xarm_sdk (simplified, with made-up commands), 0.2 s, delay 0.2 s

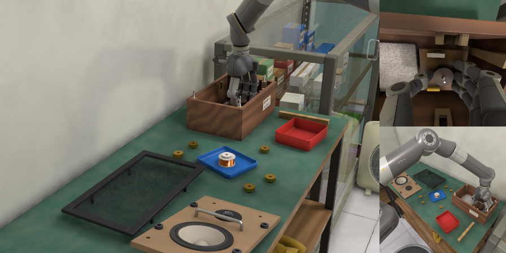R 602 -401 53, -2 -5 -100, -26 -96 5, 47, tips 0 -35 176, 30 34 178, 0 35 179, -30 34 178. Base. Camera 378 1218 683, 22 -88 -41, -97 -24 -1
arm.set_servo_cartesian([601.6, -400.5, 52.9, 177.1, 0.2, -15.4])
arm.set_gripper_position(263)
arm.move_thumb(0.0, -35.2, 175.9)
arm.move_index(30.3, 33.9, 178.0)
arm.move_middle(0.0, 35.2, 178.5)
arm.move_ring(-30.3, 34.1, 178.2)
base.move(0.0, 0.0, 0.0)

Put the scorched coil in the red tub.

arm.set_servo_cartesian([601.8, -400.4, 59.2, 177.1, 0.2, -15.4])
arm.set_gripper_position(159)
arm.move_thumb(0.0, -24.9, 173.1)
arm.move_index(30.3, 27.2, 177.2)
arm.move_middle(0.0, 27.5, 176.8)
arm.move_ring(-30.3, 27.4, 176.4)
